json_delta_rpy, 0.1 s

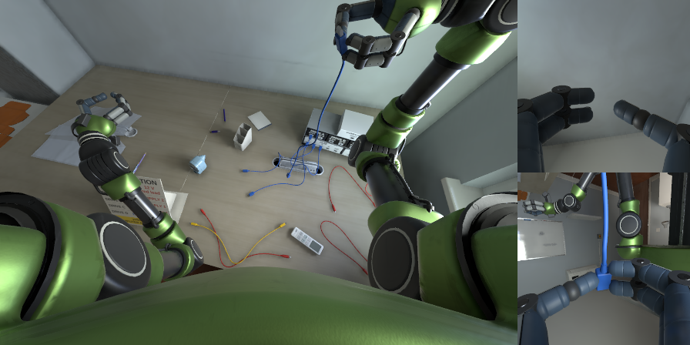R 393 -126 1477, -43 87 -25, -89 -46 -4, 9, tips 0 -14 130, 12 13 131, -12 12 130. L 541 436 1276, 99 -9 13, 8 99 11, 20, tips 0 19 129, 12 -18 130, -12 -18 130. Base. Head 0 62. Camera 98 0 1620, 47 0 -88, 0 -100 0

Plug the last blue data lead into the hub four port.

{"right": {"grip": 0.00}, "left": {"grip": 0.16}}
